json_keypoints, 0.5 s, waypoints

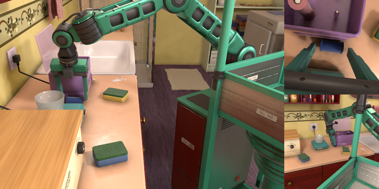R 476 641 44, 23 -12 -97, -52 -86 -2, 86. Camera -490 962 530, 75 -50 -43, -55 -83 2
{"arm": {"points": [447.4, 655.2, 159.4, 502.8, 686.7, 44.8, 448.3, 596.1, 42.4]}}

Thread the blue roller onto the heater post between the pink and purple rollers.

{"arm": {"points": [454.3, 651.4, 137.0, 509.8, 683.8, 22.7, 455.3, 593.2, 19.5]}}
